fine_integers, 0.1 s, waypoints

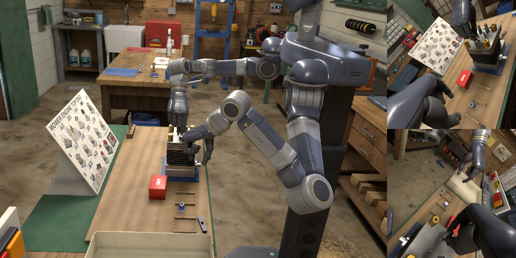R 444 25 211, 0 -1 -100, -5 100 -1, 0, tips 12 38 124, 16 56 125, 6 44 70, -9 40 62, -21 39 56. L 394 266 223, 0 0 -100, -82 57 0, 19, tips 14 -24 124, 15 -72 125, 6 -44 74, -10 -40 66, -21 -39 60. Base. Camera 457 1158 722, -4 -91 -41, -100 2 6
44404,2518,21086,798,-31371,100,0,1190,3758,12359,1601,5646,12509,634,4358,7004,-940,4015,6196,-2078,3948,5571,39405,26633,22339,14633,-27798,6,1882,1446,-2387,12403,1500,-7176,12538,611,-4363,7376,-992,-4011,6562,-2137,-3944,5964,0,0,0

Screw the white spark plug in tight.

44362,2455,21130,-5298,-30904,107,86,1787,5150,11859,1803,4316,12007,634,4358,6706,-991,4015,5937,-2083,3998,5378,39421,26699,22295,14518,-27860,-8,1893,1464,-2386,12402,1482,-7148,12584,630,-4365,7370,-1010,-4001,6570,-2119,-3936,5983,48,-15,-10
